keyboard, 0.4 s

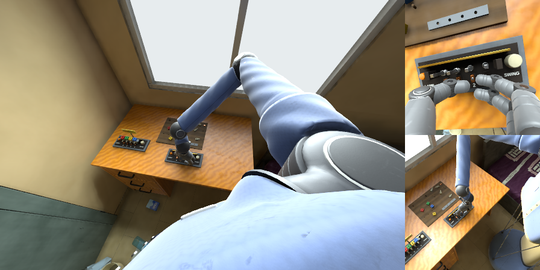R -125 870 437, -8 98 19, 90 15 -41, 9, tips 0 -17 159, 15 15 160, -15 14 160. Base. Head -30 53. Camera 1666, 0 80 60, 100 0 0

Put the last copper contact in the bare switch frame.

> d4 r40 w6 q2 x1
